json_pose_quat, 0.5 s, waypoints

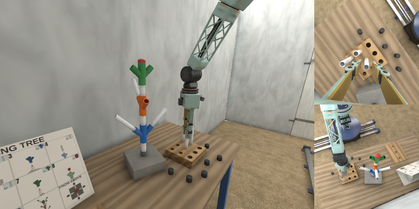R 889 -211 148, 0 0 -100, -70 71 0, 44. Camera 511 494 534, 63 -73 -27, -75 -66 1
{"arm": {"position": [0.889, -0.211, 0.148], "rotation": [0.001, 0.381, -0.925, 0.000], "gripper": 0.044}}

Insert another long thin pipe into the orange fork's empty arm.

{"arm": {"gripper": 0.000}}
